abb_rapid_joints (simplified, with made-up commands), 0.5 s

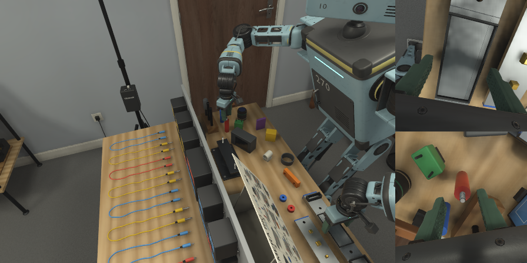R joints 105 47 -102 105 -99 76 -71, 472 -236 106, 0 0 -100, 76 65 0, 44. L joints 99 87 -115 128 65 -62 -42, 289 407 41, 0 0 -100, 100 1 0, 76. Torso joints 450. Base. Camera 790 719 937, -12 -73 -68, -96 25 -9
T_ROB_R: MoveAbsJ [105.5,47.0,-102.0,105.0,-98.5,75.5,-71.3], v10, fine, tool0;
T_ROB_R: g_MoveTo 43.9;
T_ROB_L: MoveAbsJ [98.6,87.2,-114.6,127.7,64.6,-61.6,-42.3], v10, fine, tool0;
T_ROB_L: g_MoveTo 76.0;
Set_torso [450.3];
Set_base [0.0,0.0,0.0];

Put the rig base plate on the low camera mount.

T_ROB_L: MoveAbsJ [95.6,83.9,-115.8,124.1,62.7,-58.0,-41.0], v60, fine, tool0;
T_ROB_L: g_MoveTo 36.0;
Set_base [0.1,0.0,0.0];
